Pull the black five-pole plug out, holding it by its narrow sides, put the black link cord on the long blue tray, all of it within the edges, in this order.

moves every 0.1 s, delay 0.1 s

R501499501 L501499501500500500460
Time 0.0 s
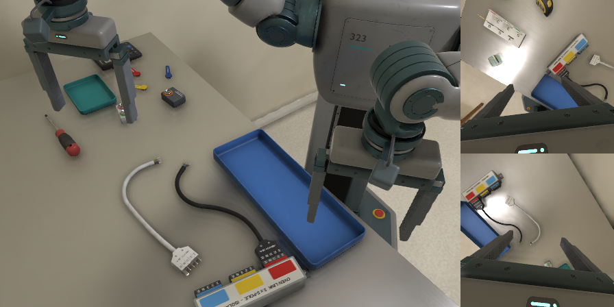C546 R437615387500600500403500524128e443553472 L545631338500600500403500524128e628578352

L497502503500497500460
L490506507500493500460
L480514513500486500462
L469521519500479500500
L459527525500473500500
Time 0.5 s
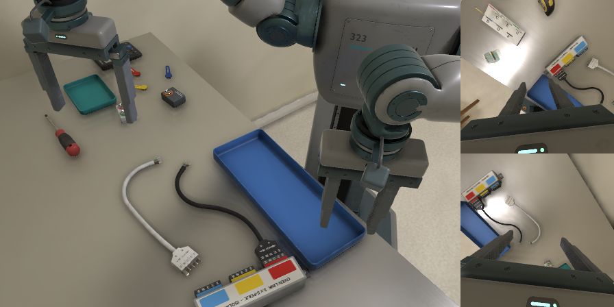C546 R437615387500600500403500524128e443553472 L541634341500600500401500515060e626578352

L453531528500468501500
L451538529499467501500
L452546529499468501500
L460554524500473501500
L471558518500480501500e469526504
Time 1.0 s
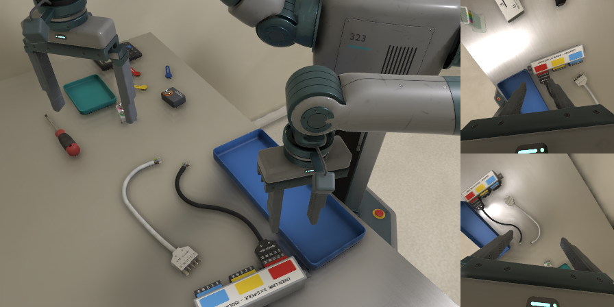C546 R437615387500600500403500524128e443553472 L522649352501600500404501472060e609583355

L483553511500488501500e481526500
L492543506500494501500
L497527504
L500514501
hold
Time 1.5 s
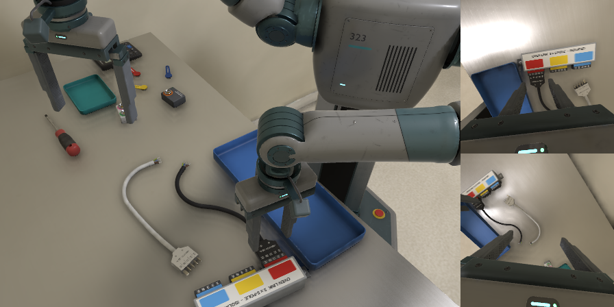C546 R437615387500600500403500524128e443552472 L515668355500600500409500458060e600592356

hold
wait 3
L502498501
L503497502
hold
hold
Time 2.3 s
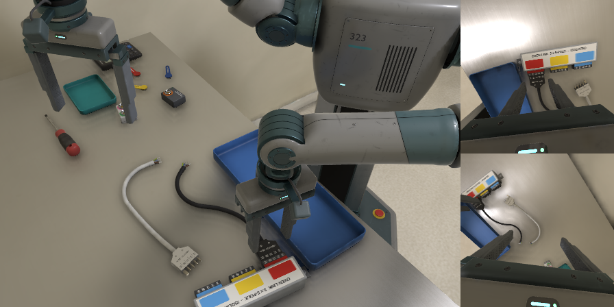C546 R437615387500600500403500524128e443552472 L515668356500600500409500458060e601593356

hold
hold
L501507501
L501516501
L501524501
L501526500
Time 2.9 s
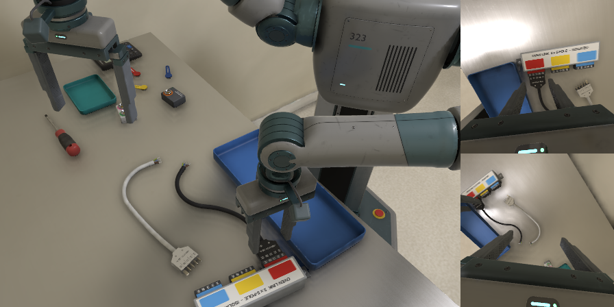C546 R437615387500600500403500524128e443552472 L515671356500600500409500458060e601594355

L501525501
L501521501
L502513501
hold
hold
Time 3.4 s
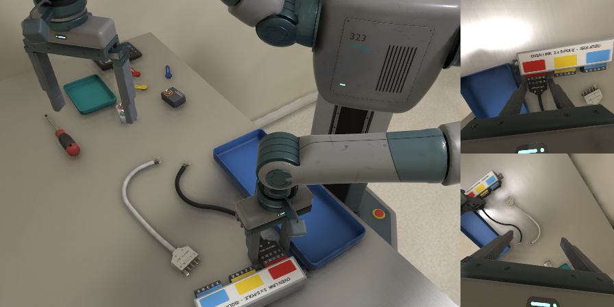C546 R437615387500600500403500524128e443552472 L516680356500600500409500458060e600599354

hold
L501499501499500500460
L501499501500500500460
L501499501500500500460
L502499501500500500490
L502499502500500500490
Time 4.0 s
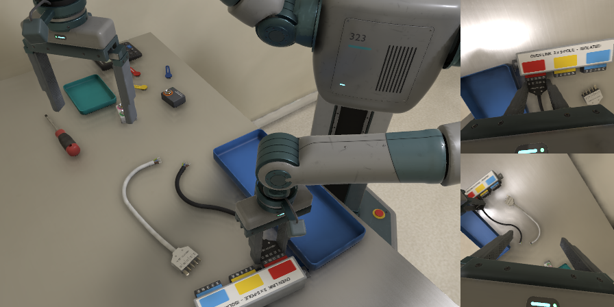C546 R437615387500600500403500524128e443552472 L515681356500600500409500458047e600600354

L501499503500500500490
L499499506
L498499510
L496499514
L494499518
R501498503 L492498522
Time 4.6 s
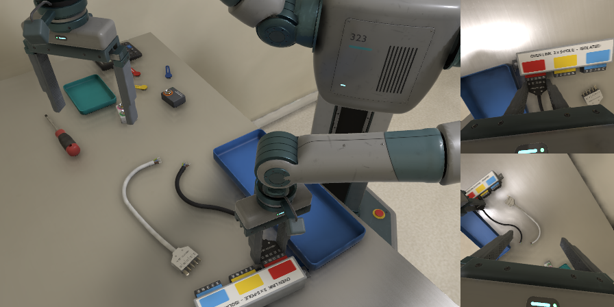C546 R437615386500600500403500524128e443552472 L515681356500600499409500458047e599599355

L491498525
R500498505 L489498530
L488498532
L488498531
hold
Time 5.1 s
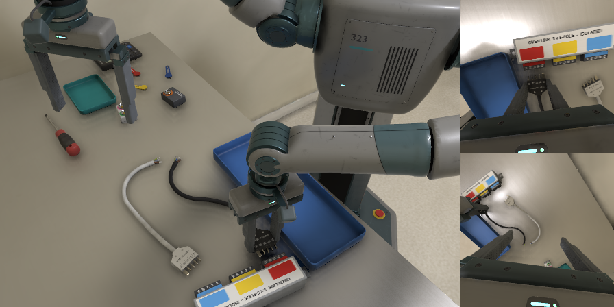C546 R437615388500600500403500525128e443553473 L512680363500600499409500458047e596599356

R504499496
R505499494 L504500496
R504499496
hold
L500498503
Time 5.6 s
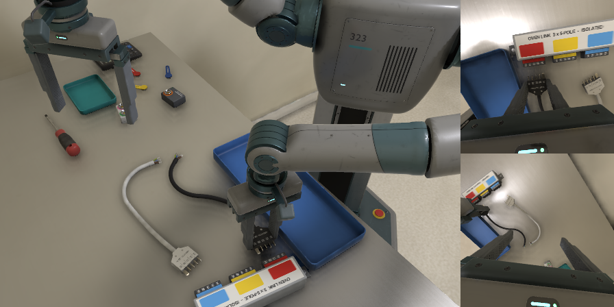C546 R437615386500600500403500524128e443552472 L512681364500600500409500457047e596599356

hold
R501499502
L500499502
hold
R502498501
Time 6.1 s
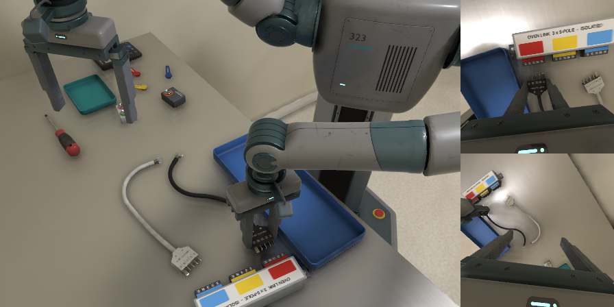C546 R437615387500600500403500524128e443552472 L511681364500600500409500458047e596599357

hold
hold
hold
L501490501
L501480501
L501464501
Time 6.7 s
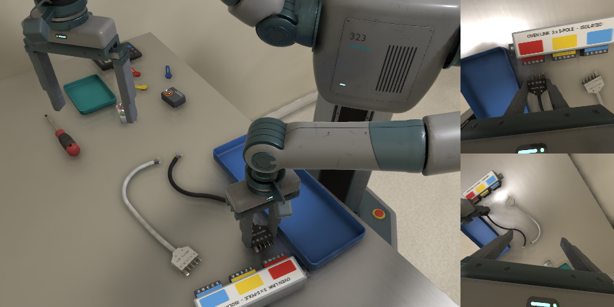C546 R437615387500600500403500524128e443552472 L511680365500600500409500458047e595599357

L501453501
L502442501
L503437501
L507435501e505465509
L514437501500502500500e511466507
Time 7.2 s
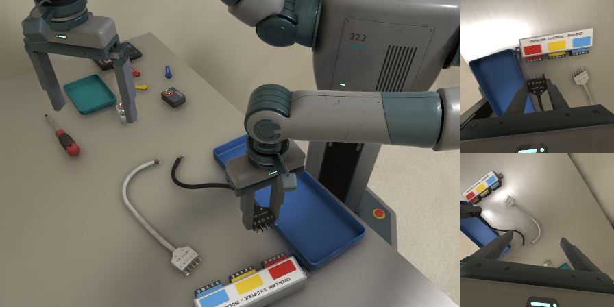C546 R437615387500600500403500524128e443552472 L511662365500600500409500458047e597589359

L527447502500504500500e523470501
L540460503500506500500e536477494
L551476503501508500500e546486487
L556489503501508500500
L556499503501508500500
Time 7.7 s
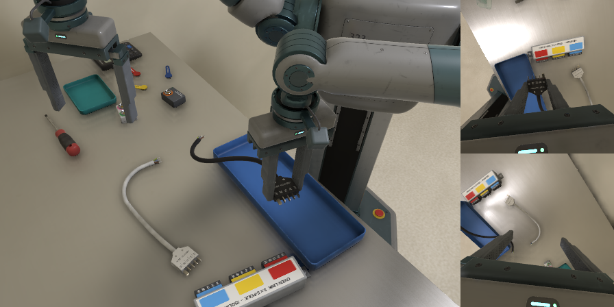C546 R437615387500600500403500524128e443552472 L522642365499600499407499463047e608576358

L552503503501508499500
L543504503501507499500
L533503502501505499500
L520502502
hold
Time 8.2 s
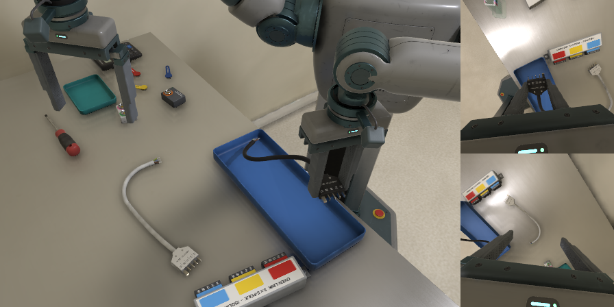C546 R437615387500600500403500524128e443552472 L542642365500600499404500473047e626576353

L504500501
hold
hold
hold
hold
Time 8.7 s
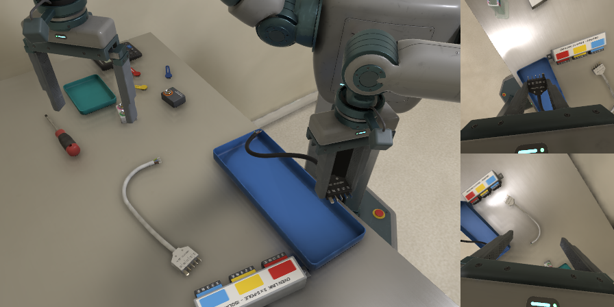C546 R437615387500600500403500524128e443552472 L544643366500600500403500474047e628577352

hold
L502499500
hold
hold
hold
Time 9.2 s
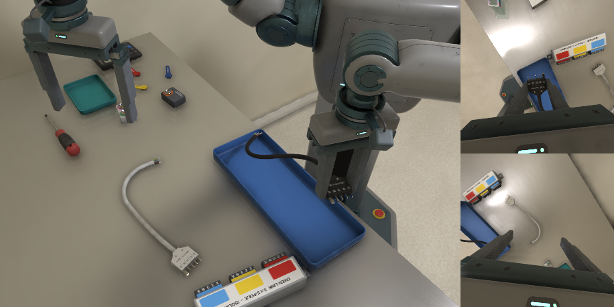C546 R437615387500600500403500524128e443552472 L544643365500600500404500474047e628577352

L502508501
L502517501
L502531501
L501539500e498521493
L501547501
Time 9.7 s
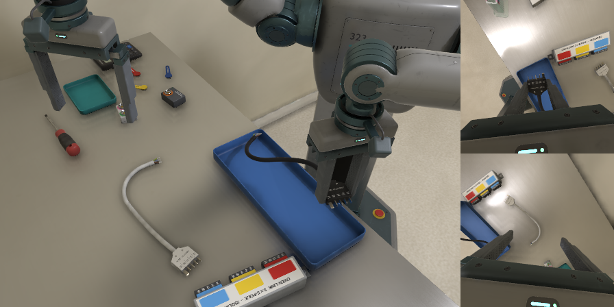C546 R437615387500600500403500524128e443552472 L544648365500600500404500474047e628580351

L501551501
L501552501
L501552501
L501549501
L501543501
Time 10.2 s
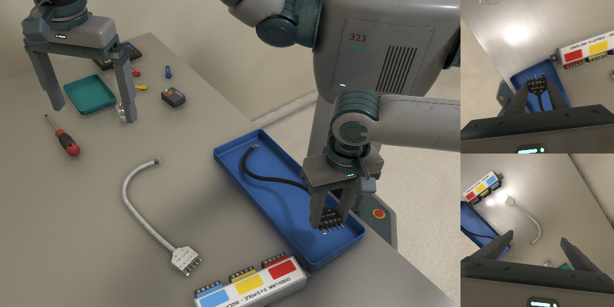C546 R437615387500600500403500524128e443553472 L544666365500600500404500474047e627591348

L501535501500500501500
L501526501
L501515501e498508499
hold
hold
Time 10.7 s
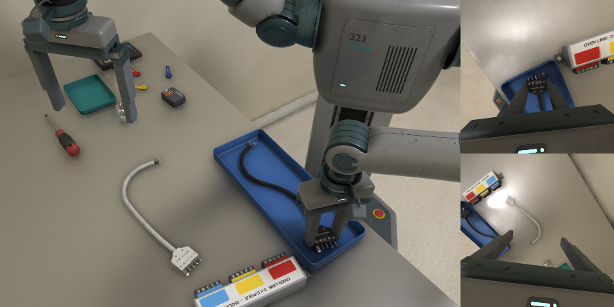C546 R437615387500600500403500524128e443553472 L544683365500600500403500474047e626600346

hold
hold
L501500501500500500513
L501499501
hold
